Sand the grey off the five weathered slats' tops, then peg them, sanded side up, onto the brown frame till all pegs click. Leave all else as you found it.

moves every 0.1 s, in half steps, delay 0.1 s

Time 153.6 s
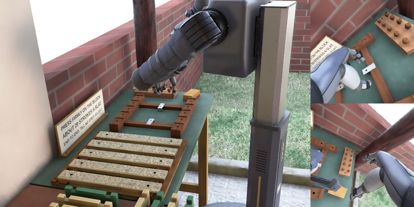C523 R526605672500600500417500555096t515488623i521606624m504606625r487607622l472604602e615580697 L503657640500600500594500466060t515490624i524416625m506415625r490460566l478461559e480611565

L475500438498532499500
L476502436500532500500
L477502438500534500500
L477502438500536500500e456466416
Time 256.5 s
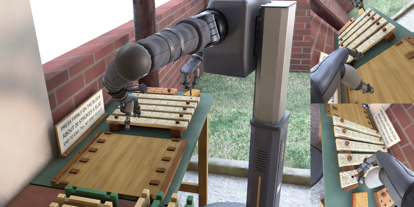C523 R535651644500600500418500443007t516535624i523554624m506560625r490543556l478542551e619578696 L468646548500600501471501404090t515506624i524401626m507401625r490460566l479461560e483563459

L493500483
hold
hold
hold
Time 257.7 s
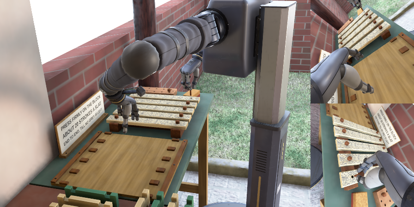C523 R534651644500600500418500443007t516535624i523554624m506560625r490543556l478542551e619578696 L467646542500600501471501404090t515506624i524401626m507401625r490460566l479461560e487561456

R503516500t500519493i499494498m500486493
R501514498
R500512500
R500512500
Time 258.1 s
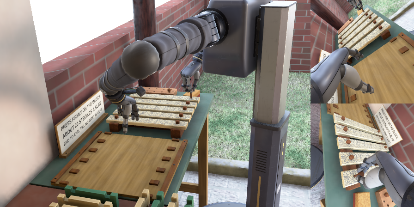C523 R535655644500600500418500443008t515535624i524554624m506560625r490543556l478542551e619579696 L467646542500600501471500404090t515506624i524401626m507401625r490460566l479461560e487561456

R500514500
R498516499
R500520500
R502522501
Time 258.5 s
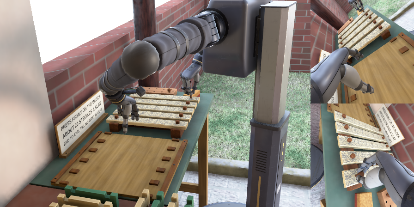C523 R535658643500600500418500443007t515535624i524554624m507560625r490543556l478542551e618581696 L467646542500600501471500404090t515506624i524401626m507401625r490460566l479461560e487561456

hold
R502506501
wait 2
R502504501t500510497i499498499m499493497
R501502498t500499500i500499500m500499500
Rt500498500i500502500m500501500
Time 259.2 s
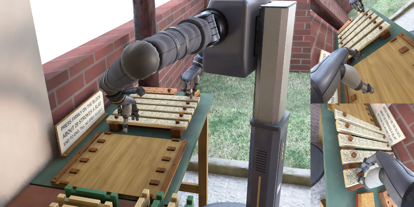C523 R535660644500600500418500443008t515534624i524554624m506560625r490543556l478542551e617582695 L467646542500600501471501404090t515506624i524401626m507401625r490460566l479461560e487561456

R500500500t500497500i500503500m501503500
R500492500t500497500i500505500m500504500
R500480500t500496500i500509500m500505500r500499502l500499501
R500472500t500497500m500503500r500497503l501497503
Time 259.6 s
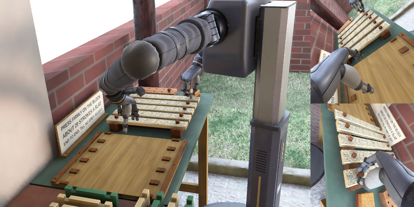C523 R535659643500600500418500443014t515531624i524557625m507563625r490543556l478542551e617582695 L467646542500600501471500404090t515506624i524401626m507401625r490460566l479461560e487561456

R498472499i500506501r500498506l500498504
R485480490r500499504l501498506
R473492485r500500503
R478502489r500500502l501500504
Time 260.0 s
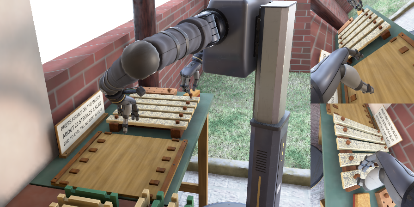C523 R533654642500600500418500443023t515528624i524566625m507566625r490540561l478540555e617580696 L468646542500600501471500404090t515506624i524401626m507401625r490460566l479461560e487561456

R493508496r500500502l500500502
R501518498r500500502l500500502
R503526500r500500502
R502530501r500500502
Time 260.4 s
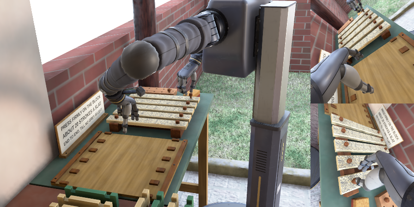C523 R531656641500600500418500443023t515528624i524566625m507566625r490540564l478539559e614583696 L467646542500600501471500404090t515506624i524401626m507401625r490460566l479461560e487561456

R500536503t499499501r500500502
R500536503
R503534503
R505536504500500500500t498500501
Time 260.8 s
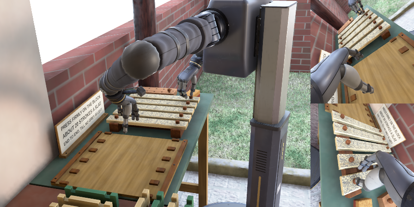C523 R531659641500600500418500443024t516527624i524566625m507566625r490540566l478539560e613585695 L468646541500600501471501404090t515506624i524401626m507401625r490460566l479461560e486561456

hold
hold
R502536507
R502532507
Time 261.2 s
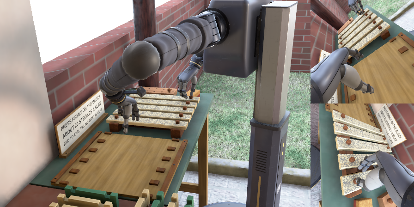C523 R531659640501600501418501443023t515528624i524566625m507566625r490540566l478539560e613586695 L468646541500600501471501404090t515506624i524401626m507401625r490460566l479461560e486561456

R502510507
R501488508497502503500t500500502
R492478515497512503500e512480505
R487476524499522502500t500499500
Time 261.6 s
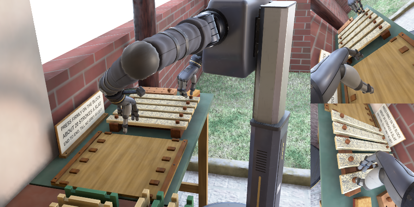C523 R530658642501600500416501445023t515528625i524566625m507566625r490540566l478539560e614585696 L467646542500600500471500404090t515506624i524401626m507401625r490460566l479461560e487561456

R481488537499528502500t500500499
R473496546499530502500
R468500555500534500500
R467502556502536501500
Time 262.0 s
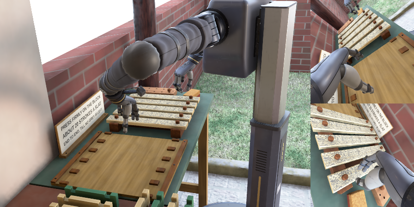C523 R526655650500600500407500464023t515528625i524566625m507566625r490540566l478539560e615583696 L468646542500600501471501404090t515506624i524401626m507401625r490460566l479461560e487561456

R467502556502536501500
R468502555500536500500
R468502555500536500500
R467502556500536500500
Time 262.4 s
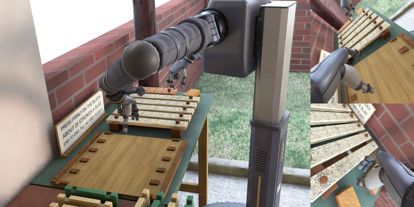C523 R518656663500600500400500492023t515528624i524566625m507566625r490540566l478539560e614585696 L467646542500600501471500404090t515506624i524401626m507401625r490460566l479461560e487561456

R468502555500534500500
R470502553503532500500
R473504546503530500500
R478508537500528500500
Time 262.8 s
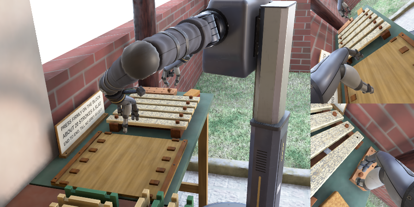C523 R511656675500600500402500518023t515528624i524566625m507566625r490540566l478539560e610588695 L467646542500600501471500404090t515506624i524401626m507401625r490460566l479461560e487561456

R486514525500518500500
R494518513502508501500
R499512504
hold
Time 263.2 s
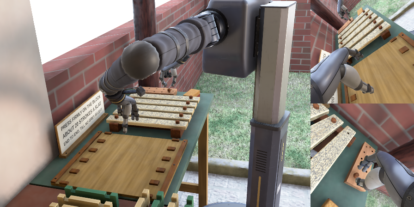C523 R509659680500600500404500529023t515528624i524566625m507566625r490540566l478539560e608591695 L467646542500600501471500404090t515506624i524401626m507401625r490460566l479461560e487561456

hold
R501510498
R500520500
R500524500
